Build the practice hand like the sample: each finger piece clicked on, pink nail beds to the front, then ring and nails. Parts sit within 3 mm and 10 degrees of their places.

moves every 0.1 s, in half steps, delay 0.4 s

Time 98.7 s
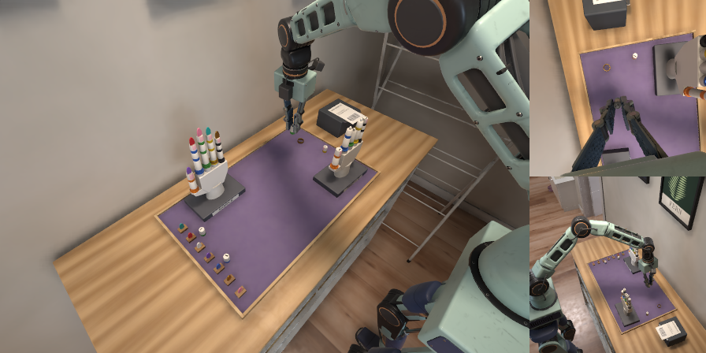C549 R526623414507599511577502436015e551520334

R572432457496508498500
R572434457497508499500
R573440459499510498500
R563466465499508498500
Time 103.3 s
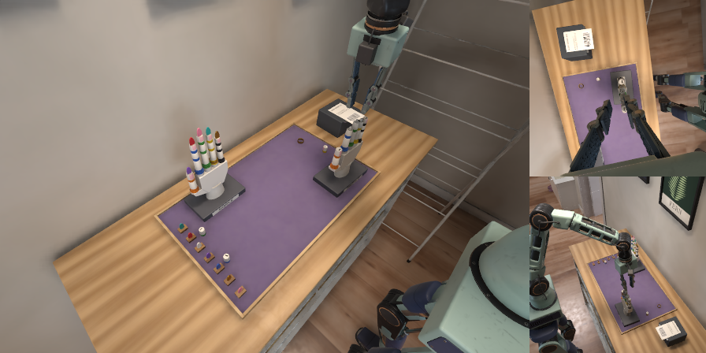C549 R562592398506599509579501438028e581491312

R491596539497460502500
R491596539497460502500
R493594538497458502500
R493592538498460501500
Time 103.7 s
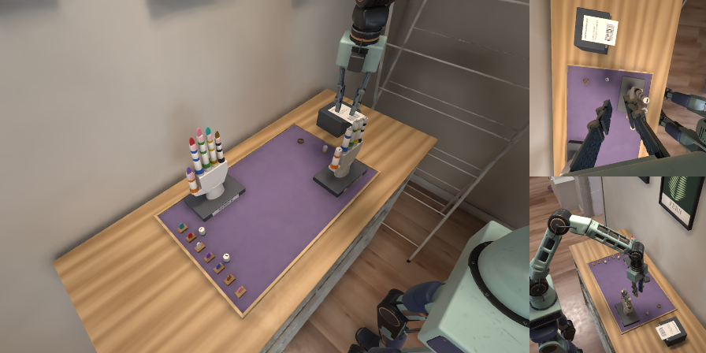C549 R559606410503600506593499463028e574499325

R493594535498460501500
R494592528496460500500e492562555
R496580519498468501500
R498556508500482500500
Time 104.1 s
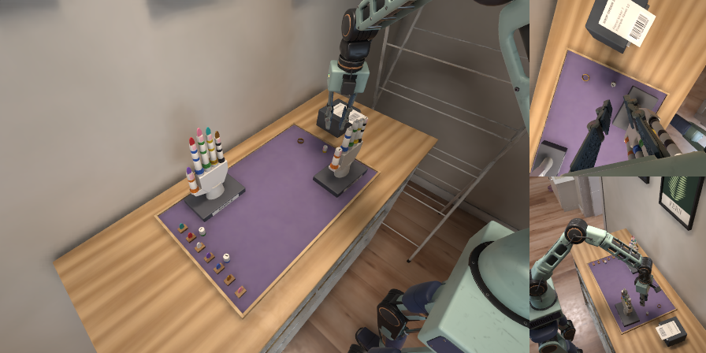C549 R557627419501600503600499494028e570510341

R501530502
R499510498501498502500
R499502498
hold
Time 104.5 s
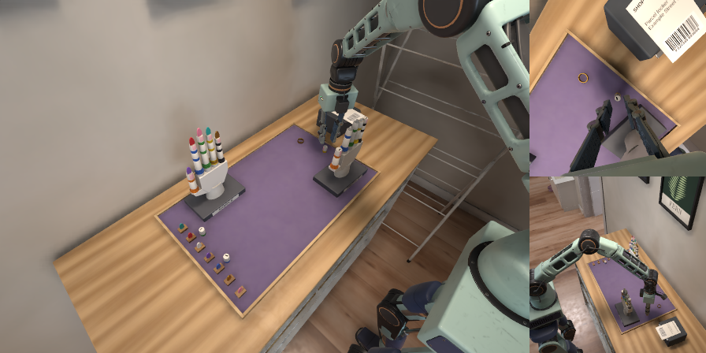C549 R556645424501600500598499519028e568523353

hold
R500512500
R500524500
R498528501
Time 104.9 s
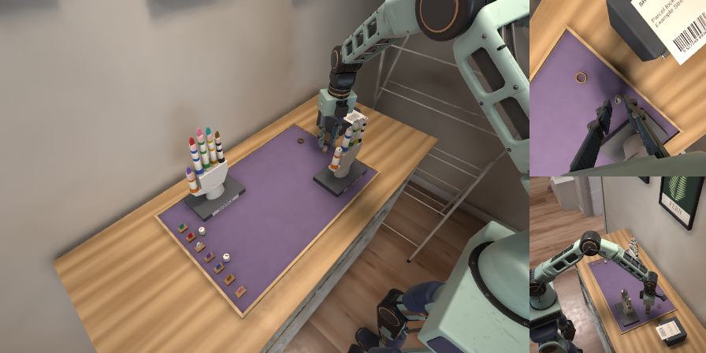C549 R556648424500600500598500521028e569525354

R498522501
R500516500
R500510500500500500472
R500504500
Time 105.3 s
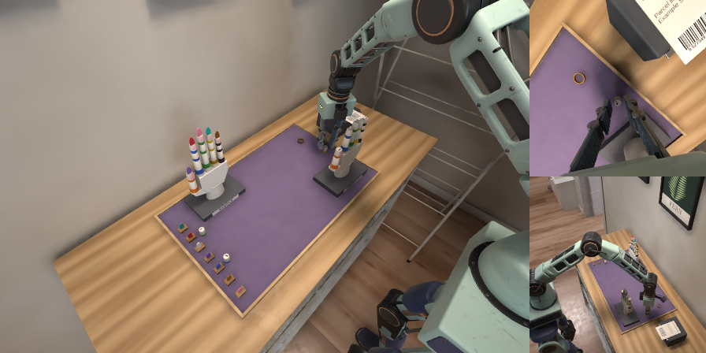C549 R556651424500600500598500521028e568527355

hold
hold
hold
hold
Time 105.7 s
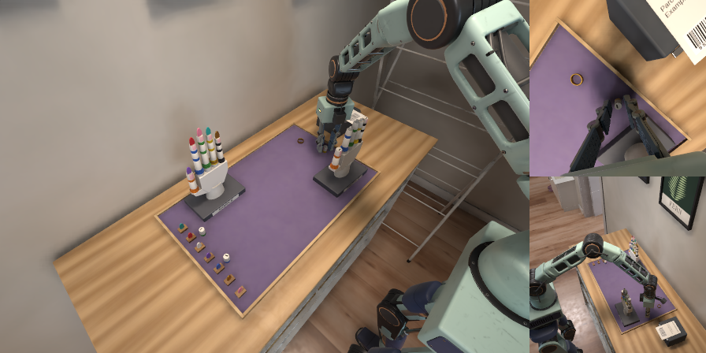C549 R556654424500600500598500521026e568529357

R500496500
R500480500
R502458499500496500500
R504428495500488500500
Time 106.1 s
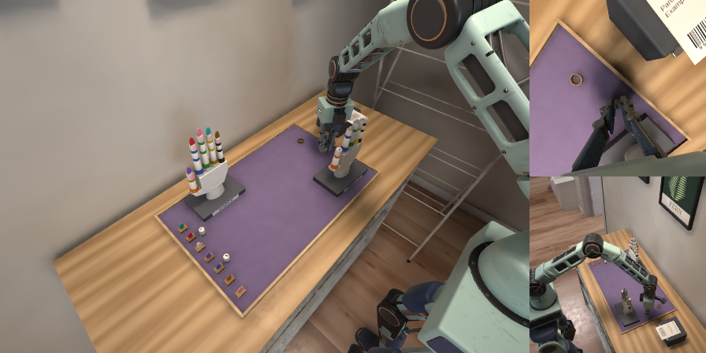C549 R556654424500600500598500521014e568529357

R505406490499478498500
R507400481499458498500
R509406473499442498500
R513408468500430500500
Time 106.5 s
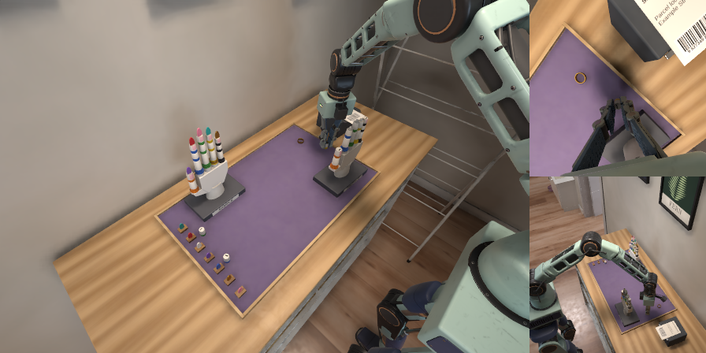C549 R556648424500600500597500523014e569526355

R517412466499426498500
R517414466499424498500
R515420467497424499500
R512424467497422499500
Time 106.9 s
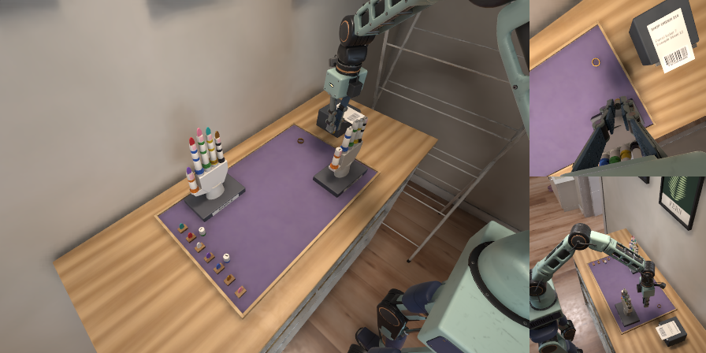C549 R558626419501600501583499555014e575513347

R514426465499422498500
R515436467499424498500
R515446467497424499500
R515460467497424499500
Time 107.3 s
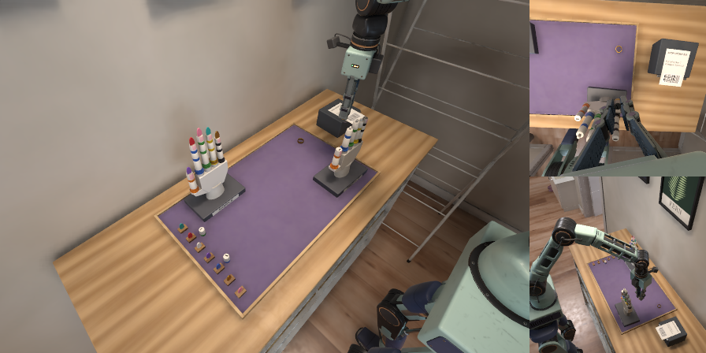C549 R561608412500600501539499592014e584501337

R515470467500424500500
R513486468500428500500
R511500472499440498500
R507518484499460498500
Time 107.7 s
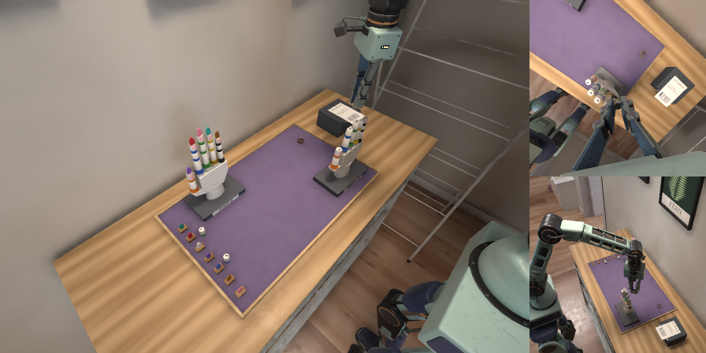C549 R564595404500600500482500598014e592494328

R503528493500482500500
R501522497
hold
hold
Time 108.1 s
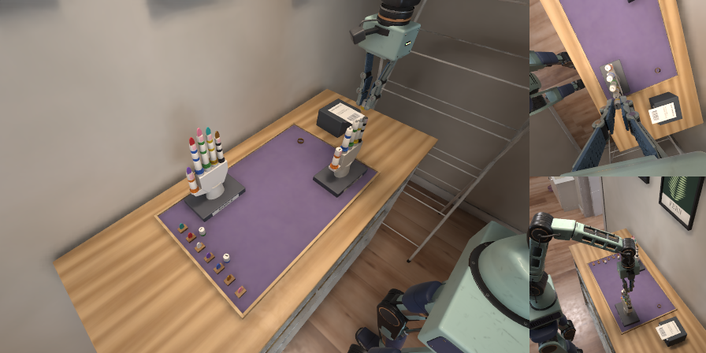C549 R567592398501600501437500578014e597491321

hold
R500508500
R500516500497500499500
R500518500
R501518502
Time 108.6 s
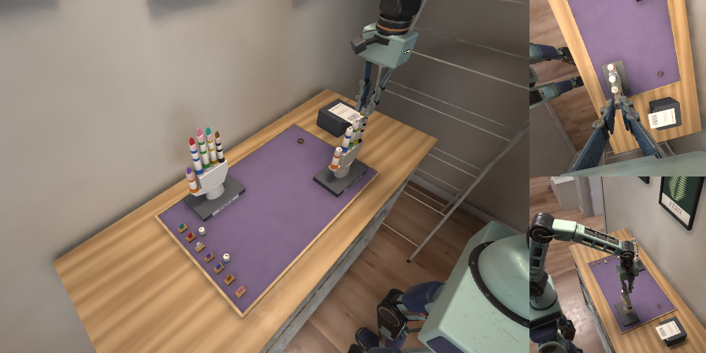C549 R567596397501600501434500575014e597491322

R500518500
R500520500
R500520500
R500526500
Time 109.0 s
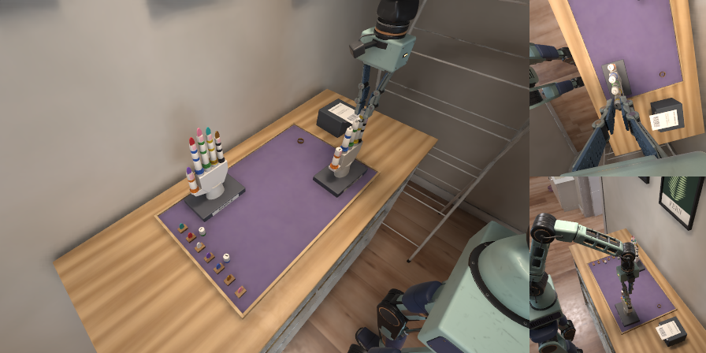C549 R567599397501600499434501575014e596492324

R500528500
R500528500
hold
hold
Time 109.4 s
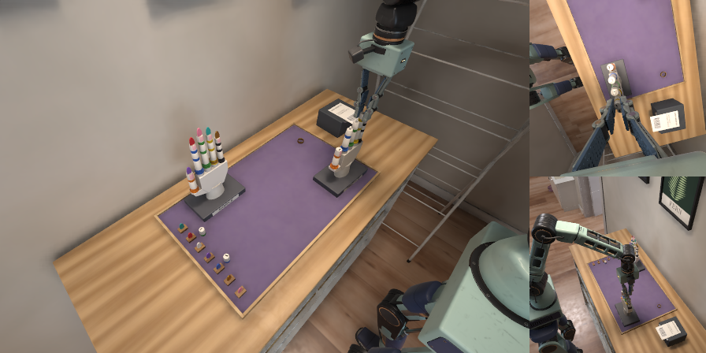C549 R567601397501600500434500575014e596492325

R500518500
R500508500
R500500500
R500494500
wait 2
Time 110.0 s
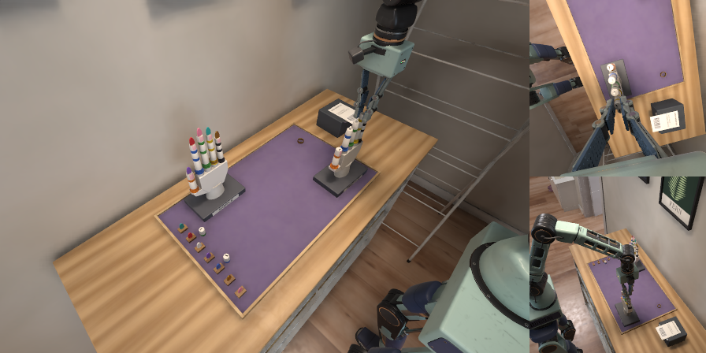C549 R567601397501600500434500575014e596492325

R500494500500502500514
hold
R500496500500500500500
hold
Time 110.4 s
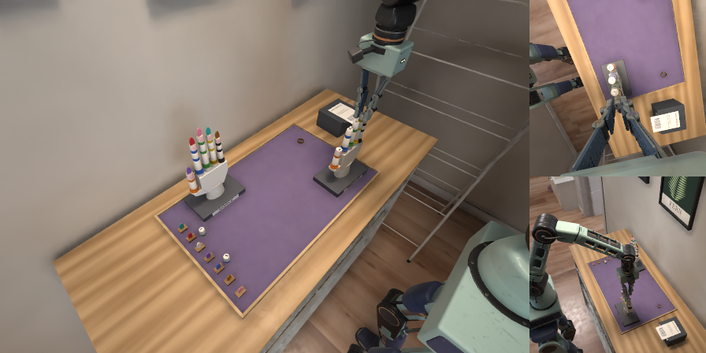C549 R567601397501600499434501575014e596492324

R500498500
R499482498500502500500
R494466494500504500500
R478472480500508500500
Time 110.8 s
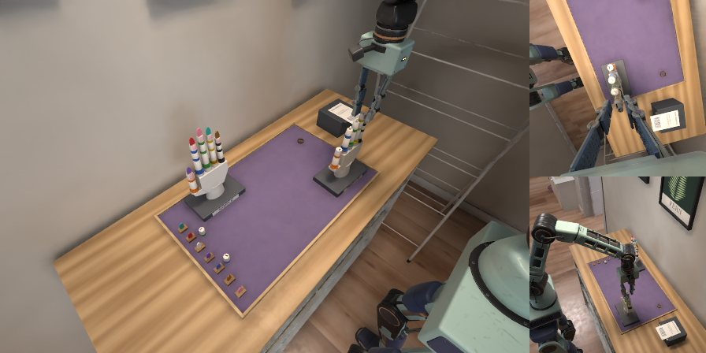C549 R567600397501600500434501575028e596492324

R459490464498510501500
R440514450498514501500
R430534440499518503500
R425544436498518504500
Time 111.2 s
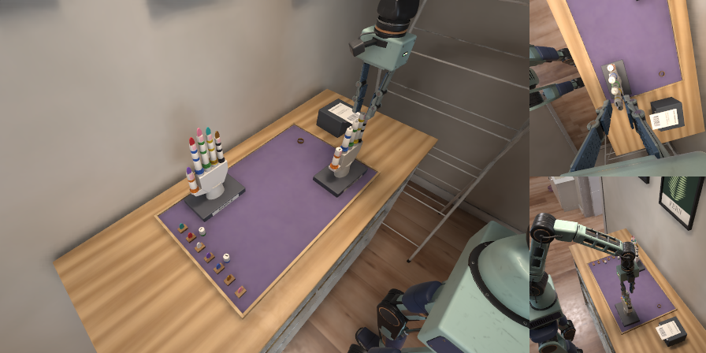C549 R567596397501600500435501576028e596491322

R425546436498518504500
R427546435498518504500
R427544435499518503500
R424544434499518503500
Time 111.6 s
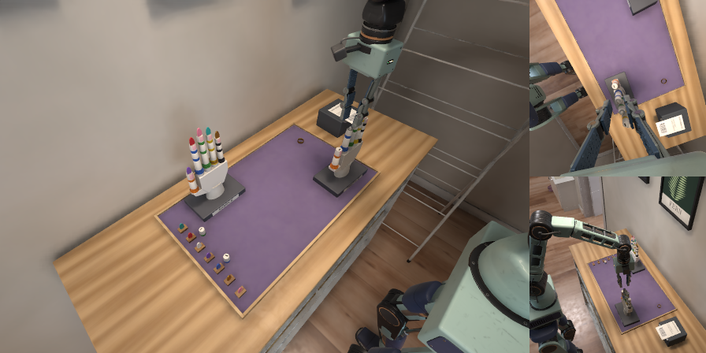C549 R555598387499600499444500583028e594490319

R425544436498518504500
R428546437498518504500
R428544437498518504500
R425544436499518503500e449516494
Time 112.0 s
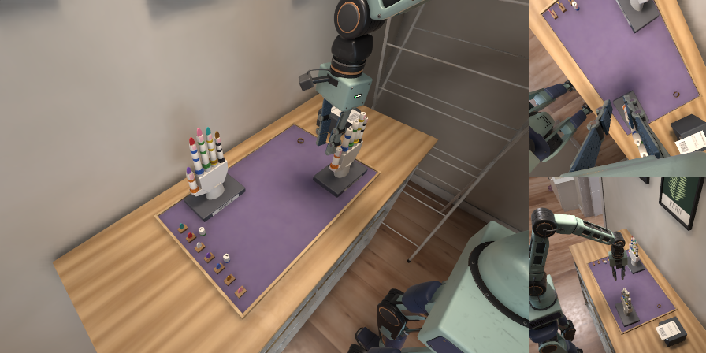C549 R538608373497600499456500590028e589491318

R425544436500518504500e447518491
R425544436499518506500e447520491
R428544437499518506500e445522492
R425544436500518504500
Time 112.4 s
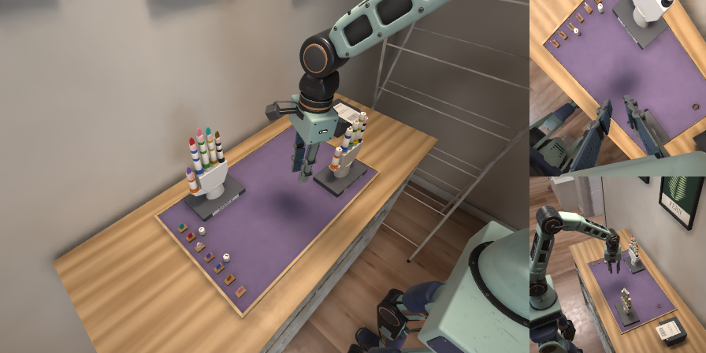C549 R522618359495600498468500595028e580494318

R425546436499516503500
R425546436499516503500
R429546438500518504500
R432546441500518504500
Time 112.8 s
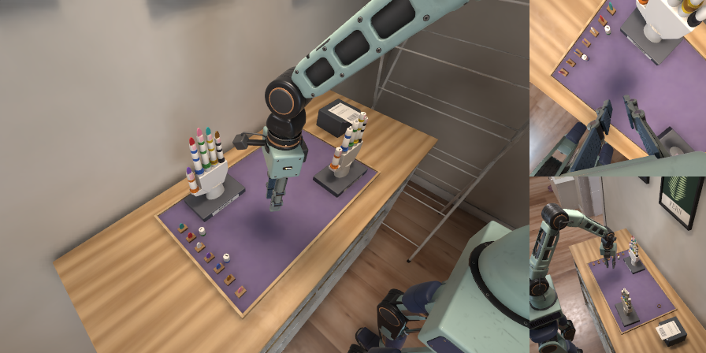C549 R505628345492600499482500598028e567498316

R438544446500516504500
R459538464500510504500
R482532483499506503500
R495516496
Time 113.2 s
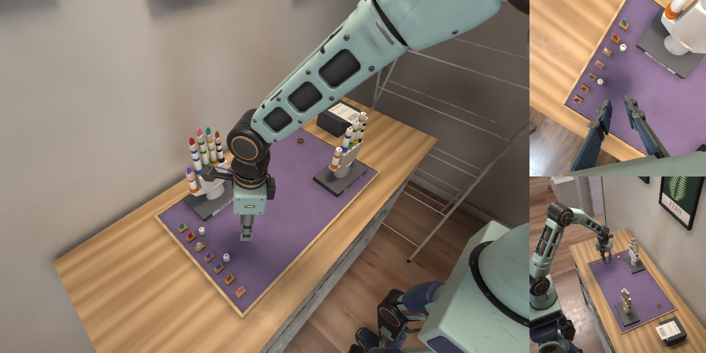C549 R489638331491600500495499600028e553506312

hold
R500500500
hold
R500504500
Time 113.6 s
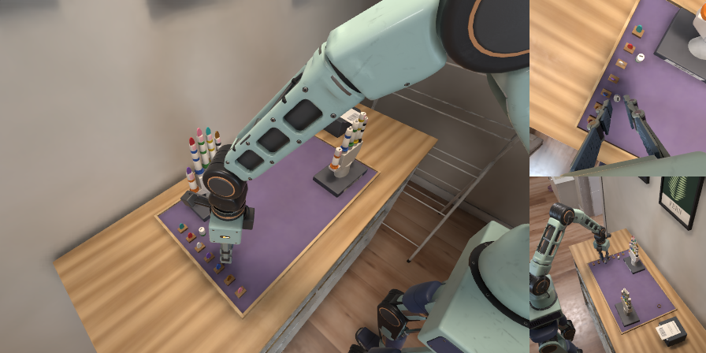C549 R479647323489599501504499600028e544513307

R500518500500502500500
R500534500500504500500
R498530501
R500514500500502500472
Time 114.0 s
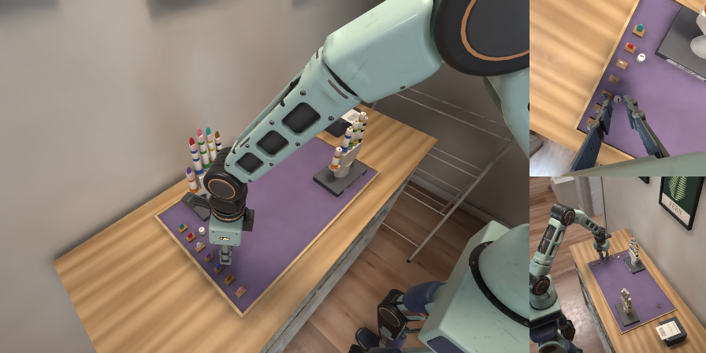C549 R479648323488599501504499600028e544513307

hold
hold
hold
hold
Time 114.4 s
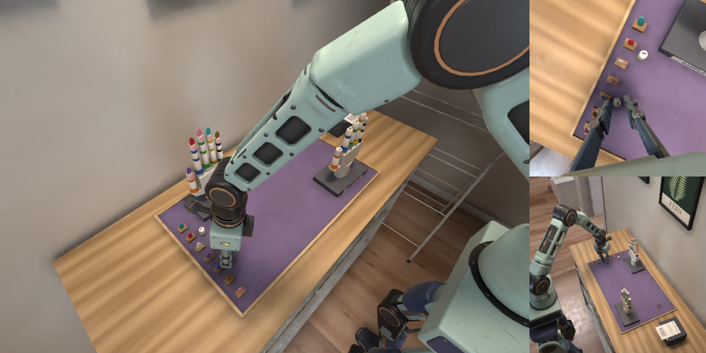C549 R479653323489599501506500600028e541516308

hold
R500498500
R505482504500506500500
R514464510500516500500
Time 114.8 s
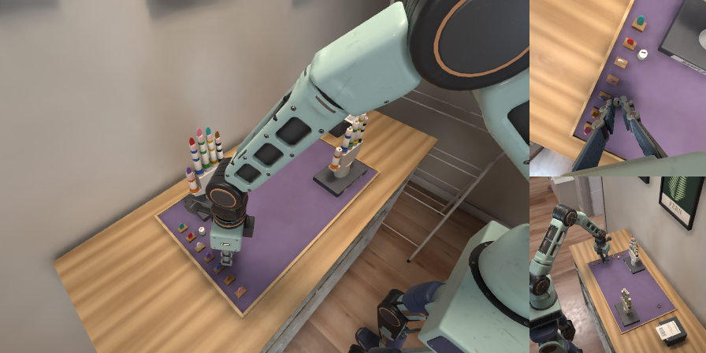C549 R479654323489599501506499600015e541516308

R534450528500530500500
R553442547500544500500
R563440555500550500500
R568444556499552498500
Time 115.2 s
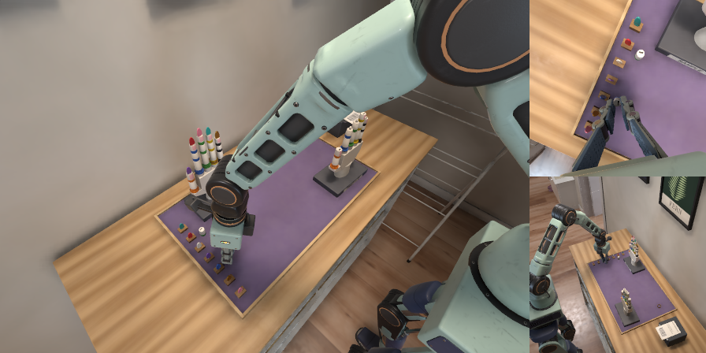C549 R480651323488599502510500600014e542515307

R569450558499552498500
R569452558501552497500
R569452558501552497500
R569452558502550499500
